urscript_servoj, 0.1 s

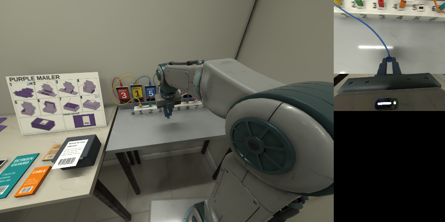R joints -11 -1 8 105 -4 68 7, 453 127 103, 15 -1 -99, 24 -97 5, 14. Torso joints 220. Head -2 38. Camera 10 147 464, 79 -3 -61, -3 -100 0
servoj([-0.2000, -0.0147, 0.1446, 1.8268, -0.0663, 1.1881, 0.1217])
rq_move(223)
set_torso([0.220])
set_head([-0.0331, 0.6605])

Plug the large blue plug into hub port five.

servoj([-0.1622, -0.0836, 0.1036, 1.9196, -0.0664, 0.9805, 0.0772])
rq_move(255)
